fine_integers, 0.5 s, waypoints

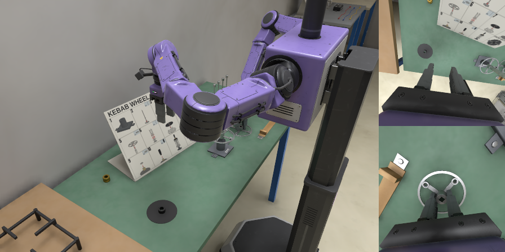R 330 -188 17, 0 0 -100, 63 78 0, 25. L 381 330 328, 0 1 -100, 0 -100 -1, 40. Base. Camera -180 1020 865, 47 -69 -55, -83 -56 0
33046,-18801,1722,-10535,-29590,-6,2531,38114,32950,32813,-31361,-29,-73,4027,0,0,0

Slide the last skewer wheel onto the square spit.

33195,-18615,8881,-10534,-29590,-2,23,38103,32938,32818,-31361,-29,-71,4027,0,-1,-2
